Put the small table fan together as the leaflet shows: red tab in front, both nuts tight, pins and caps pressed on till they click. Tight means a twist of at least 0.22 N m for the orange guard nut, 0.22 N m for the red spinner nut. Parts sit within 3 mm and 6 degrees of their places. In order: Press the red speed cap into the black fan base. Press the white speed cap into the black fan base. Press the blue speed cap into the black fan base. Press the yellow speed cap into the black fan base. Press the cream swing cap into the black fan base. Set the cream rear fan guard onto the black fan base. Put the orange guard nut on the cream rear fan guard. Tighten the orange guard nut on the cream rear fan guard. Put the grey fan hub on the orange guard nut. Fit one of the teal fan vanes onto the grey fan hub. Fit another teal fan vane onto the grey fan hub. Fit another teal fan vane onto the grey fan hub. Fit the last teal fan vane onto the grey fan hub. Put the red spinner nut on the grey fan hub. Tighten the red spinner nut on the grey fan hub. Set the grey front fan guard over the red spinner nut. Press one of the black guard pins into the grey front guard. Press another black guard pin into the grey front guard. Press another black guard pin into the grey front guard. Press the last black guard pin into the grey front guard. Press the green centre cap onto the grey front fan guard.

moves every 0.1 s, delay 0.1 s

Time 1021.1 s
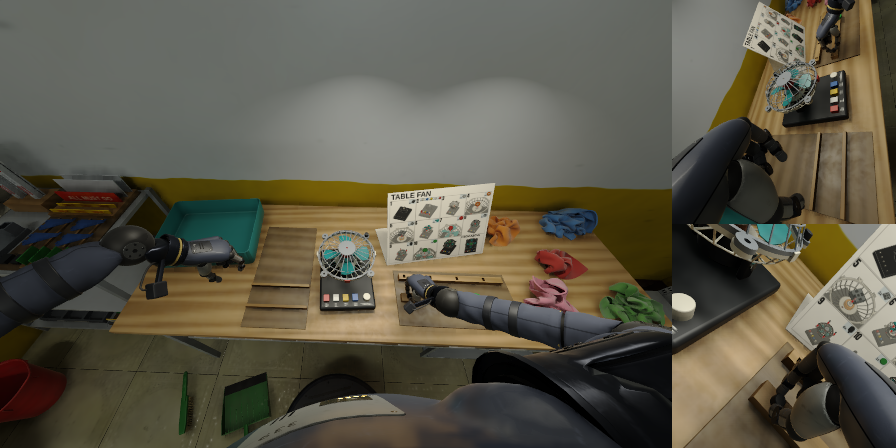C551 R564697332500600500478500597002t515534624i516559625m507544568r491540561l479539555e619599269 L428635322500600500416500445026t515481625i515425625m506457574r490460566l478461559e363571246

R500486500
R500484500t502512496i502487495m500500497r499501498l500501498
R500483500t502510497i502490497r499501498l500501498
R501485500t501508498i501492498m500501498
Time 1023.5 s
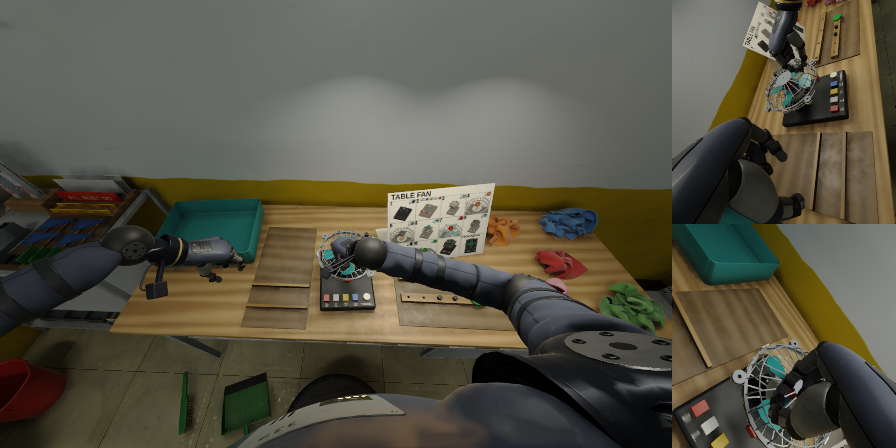C551 R496657341500600500452500588003t515534624i516560625m506544568r490541561l479540555e586613298 L428635322500600500416500445026t515481625i515425625m506457574r490460566l478461559e363571246

R471522503500497501500
R489525502m500500497r500501497l500501498
R500518500t501513496i502486495m500500497l500501498
Rt501511497i502489496m500501498r499501498
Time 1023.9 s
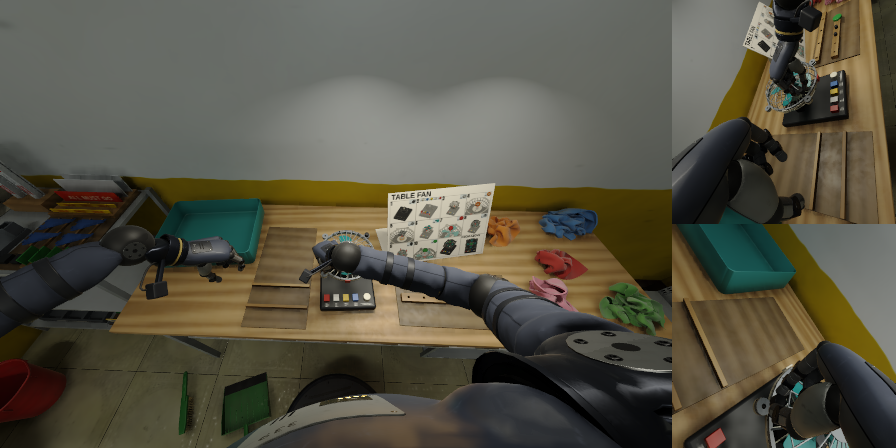C551 R488665342500600499449501586002t515534624i516559626m506544565r490542558l478541553e579616299 L428635322500600500416500445026t515481625i515425625m506457574r490460566l478461559e363571247

Rt501508498i501491497m500501498l500501498
Rt501507498i501493498m500501500l501500499
R500501500t501506499i501495499m500500501r500500501l501500501
R499505501500499501500t501505499m500499503r500499502l501499502
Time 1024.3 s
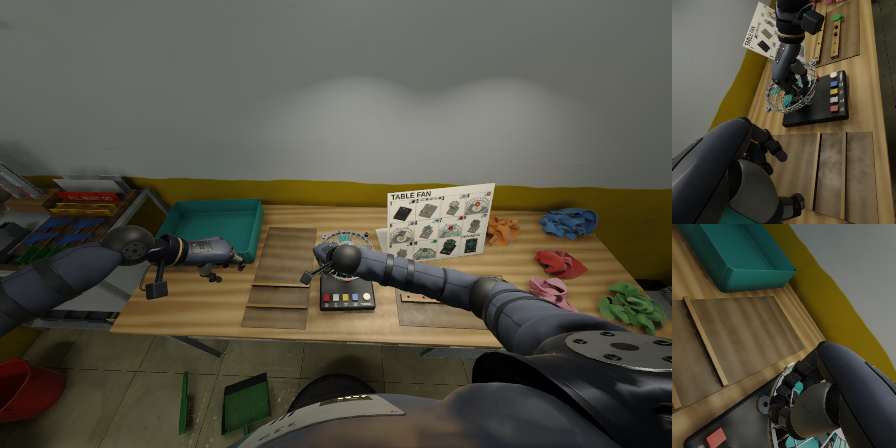C551 R488666342499600500449500586004t515534624i516559626m507545563r490543556l478542551e578617298 L428635322500600500416500445026t515481625i515425625m506457574r490460566l478461559e363571247

R499510501i501496499m500499503r500499503l501499503
R500510501500500501500t500503499m500499504r500499503
R500507500i500496499m500499504r500499503l500499503
R500504500i500497499r500499503
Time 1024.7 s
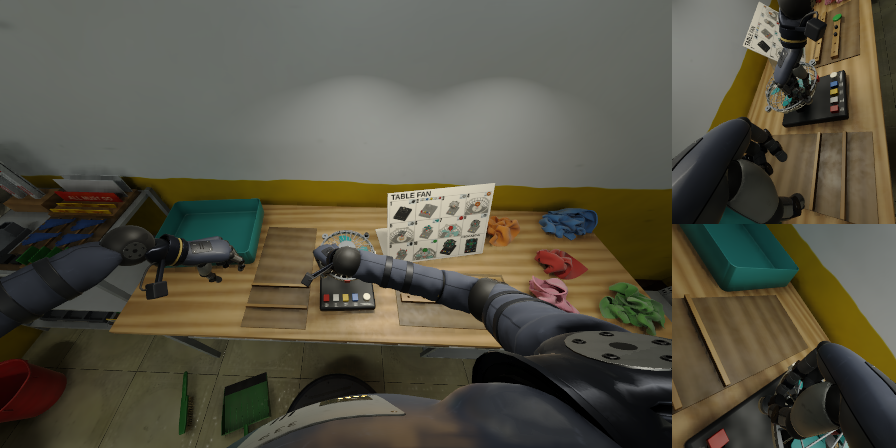C551 R488669343498600500449499586004t515533625i516560626m507544568r490541560l479540555e578618297 L428635322500600500416500445026t515481625i515425625m506457574r490460566l478461559e363571246

R500504500t500503499m500500503l500499502
Rr500500502l501499502
Rm500500502r500500502
Rt501506499i501494498r500500501
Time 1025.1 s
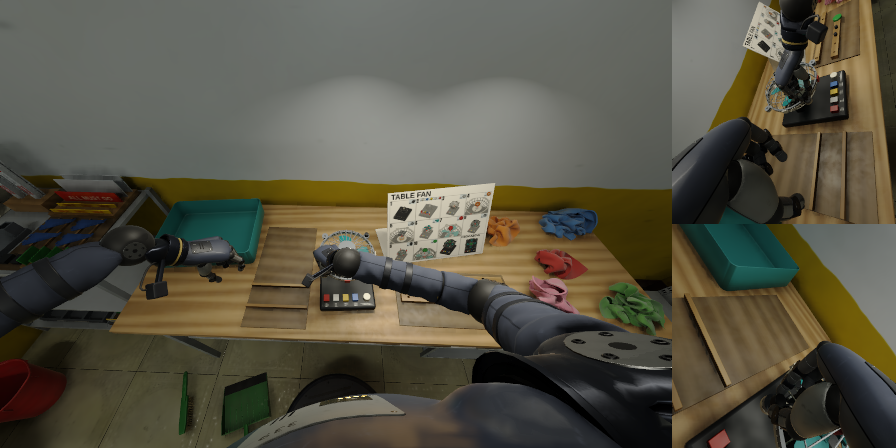C551 R487670343498600500449499586004t515533624i516560626m507544571r490541563l479539557e578618297 L428635322500600500416500445026t515481625i515425625m506457574r490460566l478461559e363571247

Rt501508498i501491497m500500498r500500498l500501498
R500502500t501511497i502489497m500500497
R500503500t502517494i503483494r500500497
R500503500t502521492i504480492m500500497r500500497l501501498
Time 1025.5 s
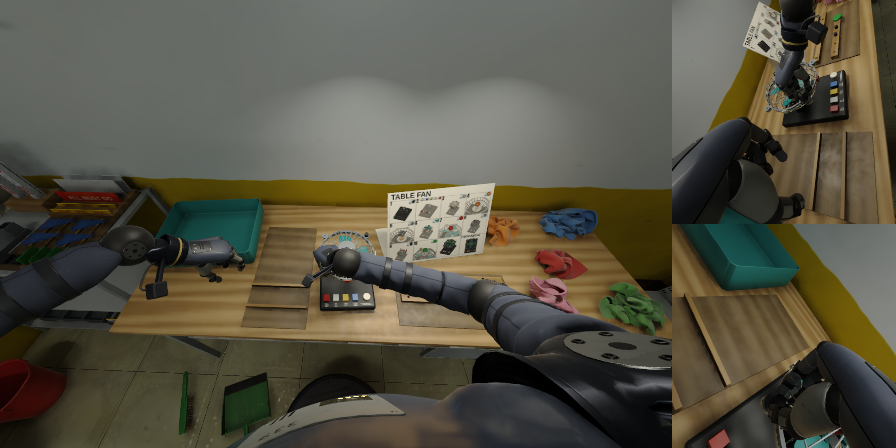C551 R487671343498600500449499586002t516534624i516559626m507543569r490541561l478540555e578618296 L428635322500600500416500445026t515481625i515425625m506457574r490460566l478461559e363571247

R500505500m500500497l501501498
R500506500t502520493m500500497r500501497l500501498
R501507499i501480491m500500497l500500498
R501509499
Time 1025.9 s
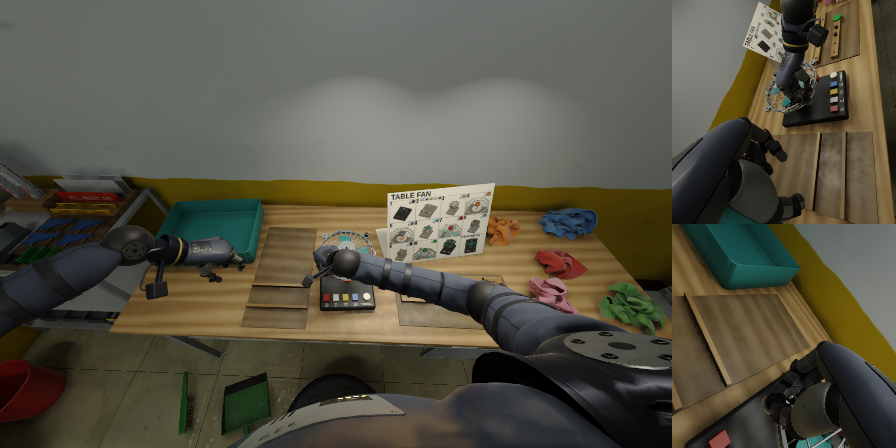C551 R487672343498600500449499586001t514535624i520558626m507544565r490542558l478541553e578618296 L428635322500600500416500445026t515481625i515425625m506457574r490460566l478461559e363571247

R501511500t505519493m500501498r500501498l500501498
R500512500
R501511501t509519493m500501499
R501512501t510520493r500501499
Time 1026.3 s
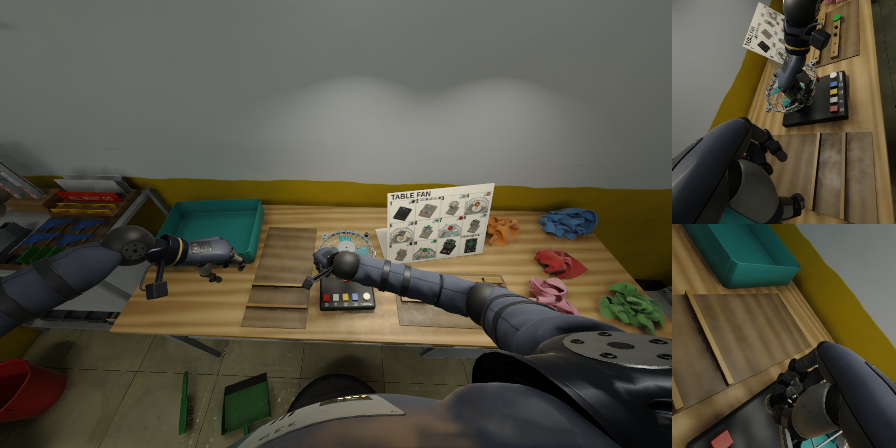C551 R487673343498600501449498586000t511535624i522556625m507544563r490542556l478542551e577619296 L428635322500600500416500445026t515481625i515425625m506457574r490460566l478461559e363571247

R501513501t506519493i497483493
R501514501
R502514501
hold
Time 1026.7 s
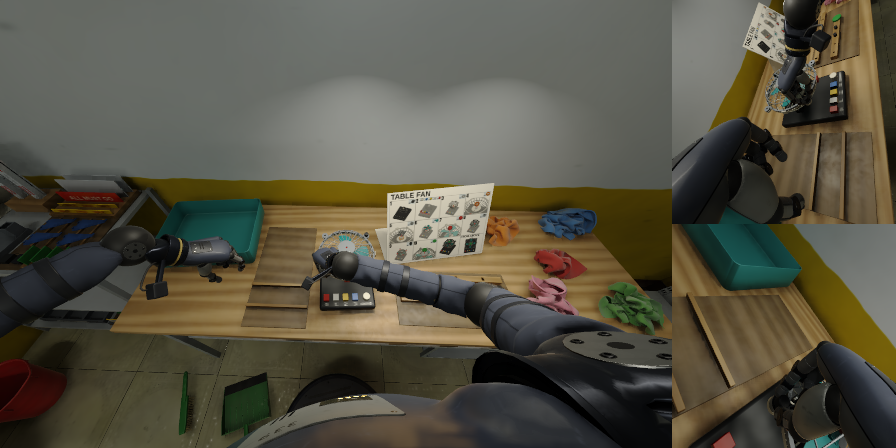C551 R486674343497600501448498586002t507534623i516556624m507545563r490543556l478542551e577619296 L428635322500600500416500445026t515481625i515425625m506457574r490460566l478461559e363571248

hold
hold
R506506502t505511498i502491497
R506500502t500499500i500499500
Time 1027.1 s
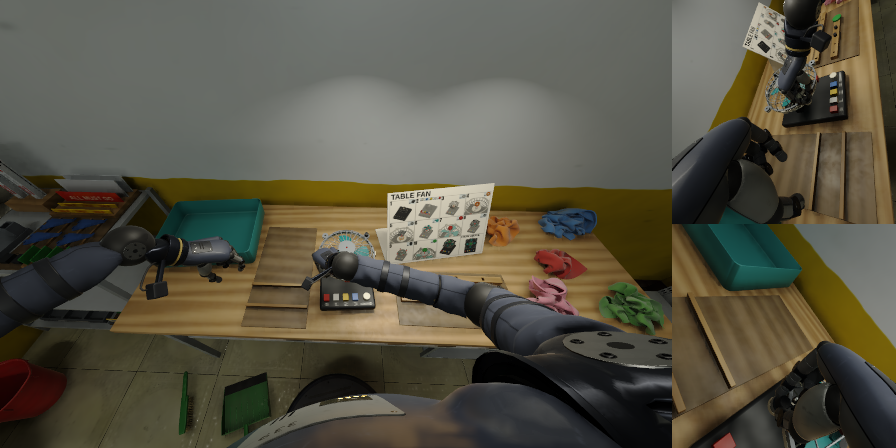C551 R486674343497600501448498586002t507534623i516556625m507545563r490543556l478542551e577619296 L428635322500600500416500445026t515481625i515425625m506457574r490460566l478461559e363571248

R505499502t500498500i500501500
R504499502t499497500i499502500
R504495501t500496500i499503500e502496504
R504489500t502492500i499508499m500500502r500499502l500499501
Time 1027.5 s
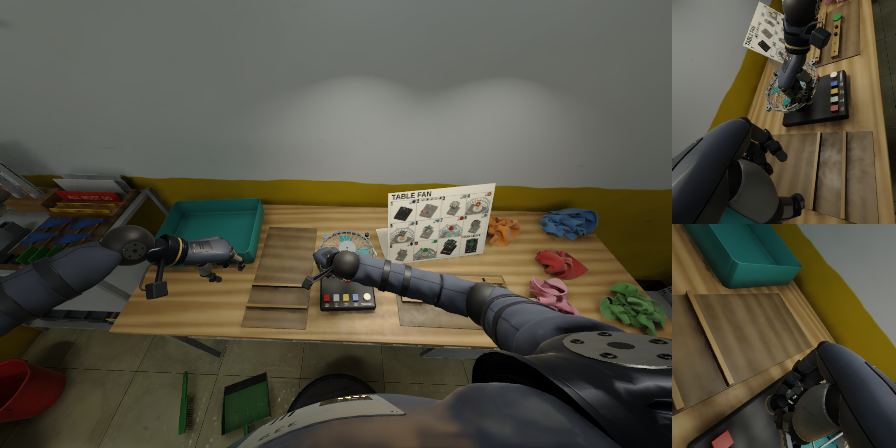C551 R488672343498600500449499586007t507531623i516561625m507545563r490543556l478542551e578618296 L428635322500600500416500445026t515481625i515425625m506457574r490460566l478461559e363571246

R505478499500501500500t504492501i499511500m500499505r500497503l501498505
R510470496500503500500t505494501i499511500m500499504r500498506l500499503
R528475491500507500500t505497501i500505501m499499507r500499504l501499506
R547487484499511500500i500501500m499500506r500500503l500499504
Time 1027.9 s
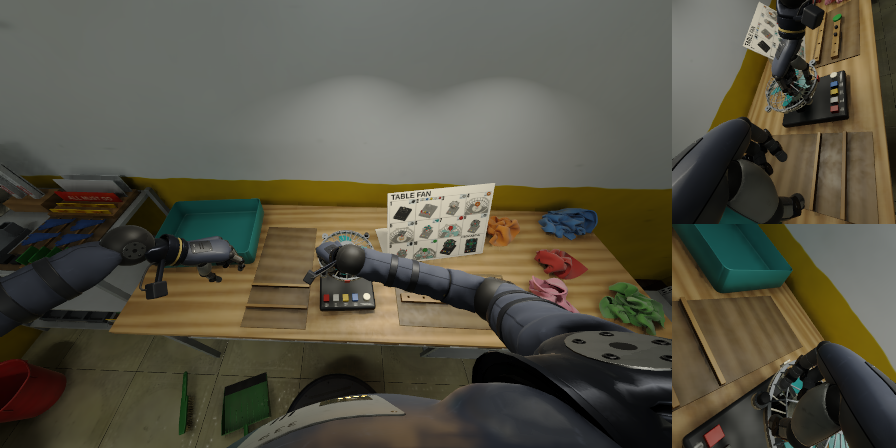C551 R491663341498600500452499588019t512523624i515571625m507544567r490540560l478540555e581616297 L428635322500600500416500445026t515481625i515425625m506457574r490460566l478461559e363571246

R559495480499514500500t502500500m500500506r500500502e547487476
R562498479500514499500t501500500m500500502r500500502l500499502e548482474
R562500481500514499500t501500500m500500502r500500502e546478472
R561502483499515499500r500500502l501500501e544474471
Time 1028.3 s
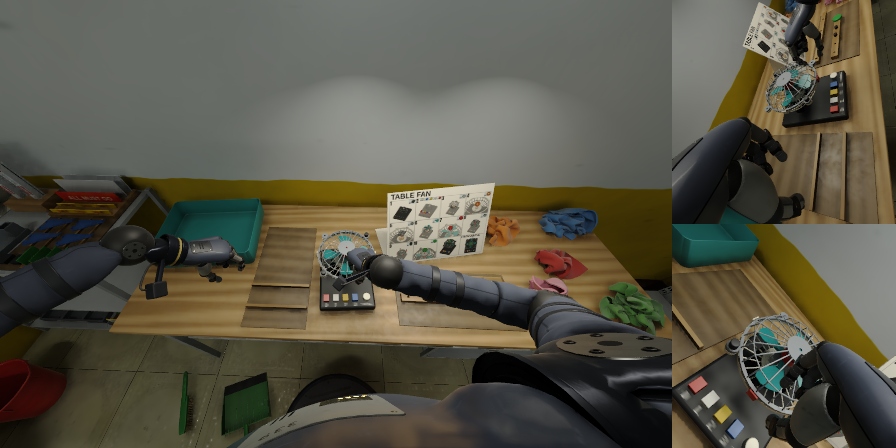C551 R515661333498600500470499595020t514523624i515571625m506543573r490541563l478539559e599611288 L428635322500600500416500445026t515481625i515425625m506457574r490460566l478461559e363571247

R561504487499515499500r500500502e541469474
R561507490500515500500r500500502e538464477
R562511494500514500500
R563514497500514499500
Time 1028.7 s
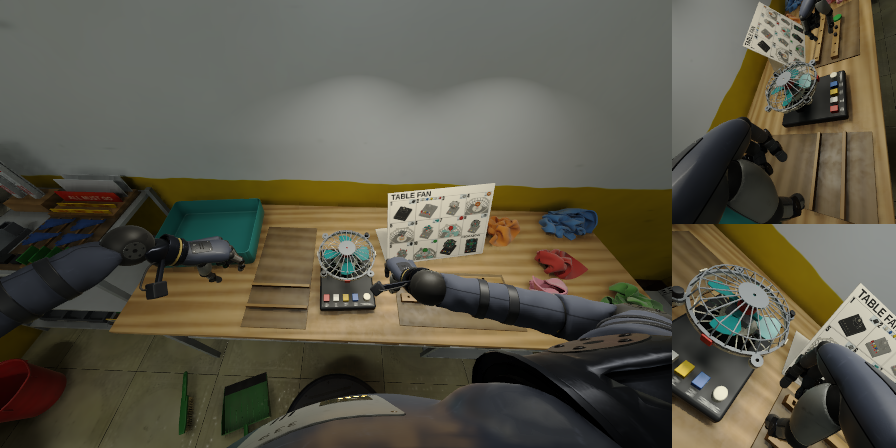C551 R542663328498600500492500600020t515522624i515571625m506543574r490540565l479539559e617598276 L428635322500600500416500445026t515481625i515425625m506457574r490460566l478461559e363571247

R562517501500514499500
R561519504500514499500
R560520505499514499500
R559521506500514500500
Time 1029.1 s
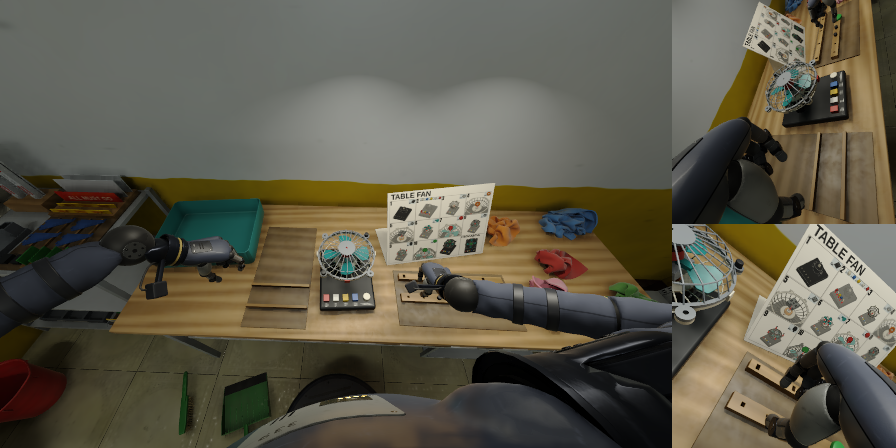C551 R572671329499600500515500599020t515522624i515571625m506543574r490540566l479539559e628580270 L428635322500600500416500445026t515481625i515425625m506457574r490460566l478461559e363571247

R554524506500513500500
R546527504500510499500
R528528502500506499500
R512527501500503500500
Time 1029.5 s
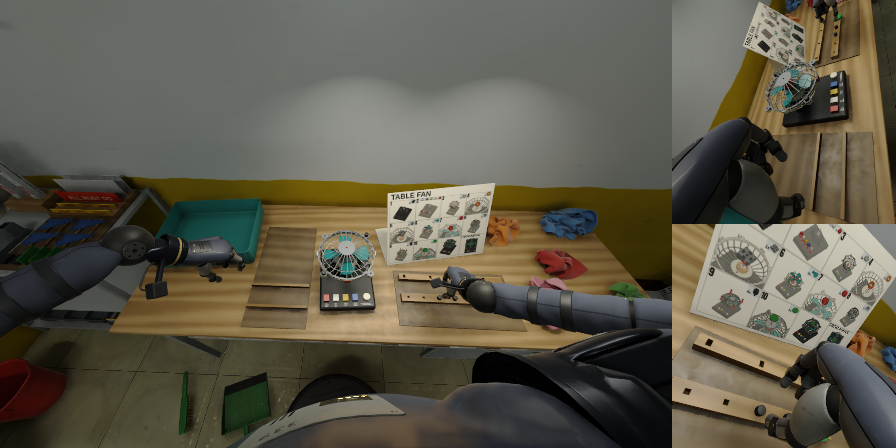C551 R590681331500600500528500596020t515522624i515571625m506543574r490540566l479539559e629578268 L428635322500600500416500445026t515481625i515425625m506457574r490460566l478461559e363571246

R502517500e495513500
hold
R499500500
hold
